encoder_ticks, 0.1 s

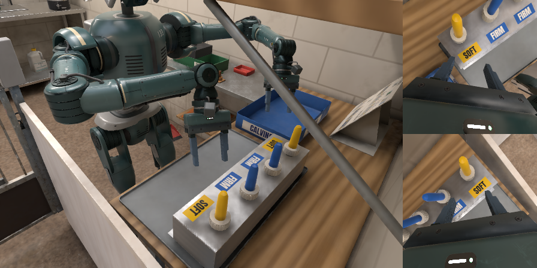R joints 94 30 -88 97 -113 97 95, 543 -147 253, 39 -25 -89, -51 -86 2, 68. L joints 97 59 -94 97 -81 66 -10, 534 245 240, 29 -33 -90, -74 -67 1, 68. Torso joints 471. Base. Camera 844 -551 690, -52 62 -58, 75 67 5
3121,2385,1044,3150,761,3157,3129,68,3157,2716,974,3154,1127,2800,1933,68,471,0,0,2048

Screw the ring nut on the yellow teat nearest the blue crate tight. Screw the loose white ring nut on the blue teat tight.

3119,2501,1063,3256,790,3123,3028,68,3189,2750,963,3249,1070,2828,2110,68,472,0,0,2048
